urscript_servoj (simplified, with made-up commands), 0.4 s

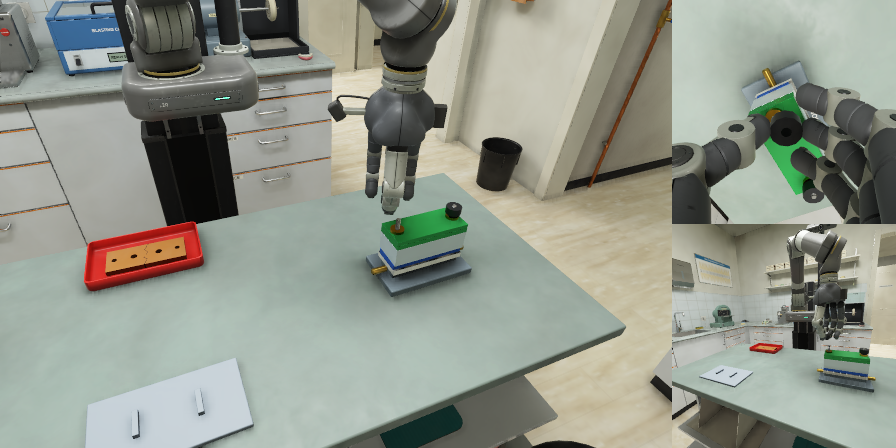R joints -13 40 22 83 -36 71 -135, 614 289 174, -1 -1 -100, -89 45 0, 23, tips 0 -23 176, 30 18 177, 0 24 178, -30 18 177. Torso joints 838. Base. Camera 1121 -7 545, -74 30 -60, 36 93 2
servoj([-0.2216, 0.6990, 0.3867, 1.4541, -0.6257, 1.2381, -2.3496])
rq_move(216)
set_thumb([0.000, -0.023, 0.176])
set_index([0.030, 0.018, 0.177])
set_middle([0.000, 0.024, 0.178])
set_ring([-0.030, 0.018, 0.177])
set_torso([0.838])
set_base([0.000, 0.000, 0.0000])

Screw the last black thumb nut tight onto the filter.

servoj([-0.2212, 0.7598, 0.4102, 1.3817, -0.6648, 1.2514, -2.5042])
rq_move(242)
set_thumb([0.000, -0.019, 0.175])
set_index([0.030, 0.019, 0.177])
set_middle([0.000, 0.018, 0.177])
set_base([0.000, 0.000, 0.0001])
